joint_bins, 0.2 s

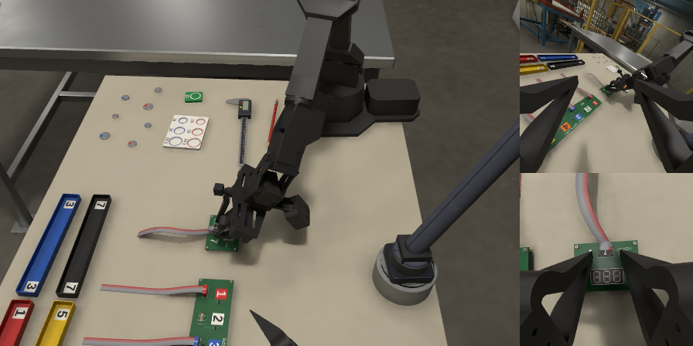R joints 69 22 107 -43 49 -78, 315 -104 22, 54 -4 -84, -9 -100 -1, 32. L joints 35 -23 154 132 45 56, 276 192 204, 40 -91 -12, -83 -41 38, 66. Camera 242 434 731, 0 -69 -72, -100 1 -1

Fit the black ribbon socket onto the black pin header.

128 128 128 128 129 128 123 128 128 128 128 128 128 255
